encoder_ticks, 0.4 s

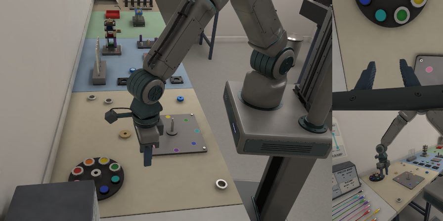R joints -36 36 3 102 -3 42 24, 462 324 935, 0 1 -100, 30 -96 -1, 44. Torso joints 555. Base. Camera 414 880 1490, 0 -81 -58, -100 -3 5
1637,2454,2088,3209,2019,2529,2316,44,555,0,0,2048

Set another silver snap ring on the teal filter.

1552,2384,2106,3366,2006,2445,2374,44,555,0,0,2048
